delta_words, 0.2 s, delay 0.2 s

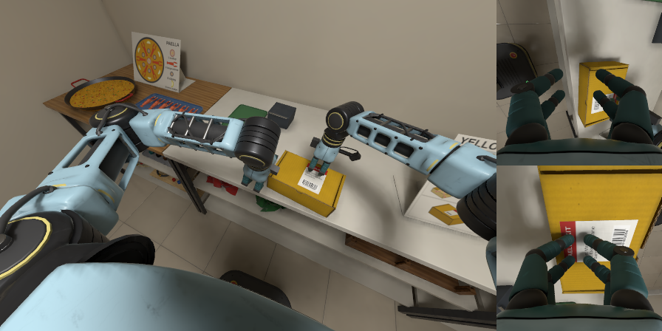R 251 482 367, 0 100 0, -53 0 -85, 12, tips 19 -14 131, 19 14 131, -19 14 131, -19 -15 131. L 35 401 287, 9 92 38, 48 -37 80, 45, tips 19 31 131, 19 -31 131, -19 -31 131, -19 31 131. Base. Head 20 52. Camera 584, 0 79 62, 100 0 0

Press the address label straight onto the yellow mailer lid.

R up 15 near 1 tipaway 0 open 1t500500500i500500500m500499500r500500499 L near 1 tipaway 0 open 1t500500500i500500500m500500500r500500500 B500500500
